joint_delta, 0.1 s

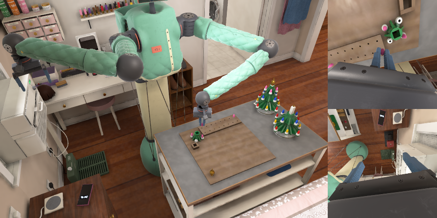R joints 103 10 68 118 69 101 48, 290 -753 1392, 0 0 -100, 0 -100 0, 110. L joints 82 34 -113 123 68 -71 57, 539 45 900, 0 0 -100, -61 -79 0, 11. Torso joints 817. Base. Camera 1425 -605 1977, -70 31 -65, 47 88 -9

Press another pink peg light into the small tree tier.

R501499499502499500499500 L485469498486482503485489 B500500500
